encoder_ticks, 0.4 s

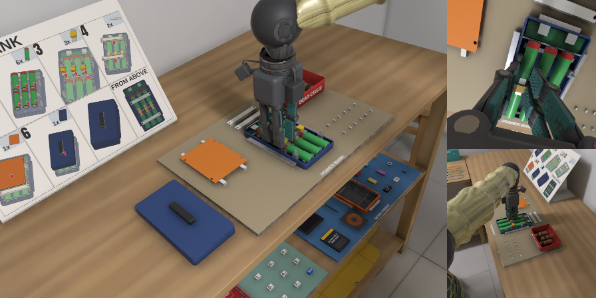R joints 114 5 72 91 -65 -76 58, 673 221 49, 0 -1 -100, 36 -93 0, 20. Torso joints 438. Camera 103 533 556, 73 -24 -64, -39 -92 -9
3346,2103,2867,3080,1306,1187,2707,20,438

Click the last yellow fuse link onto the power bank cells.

3352,2104,2870,3080,1310,1184,2705,15,438
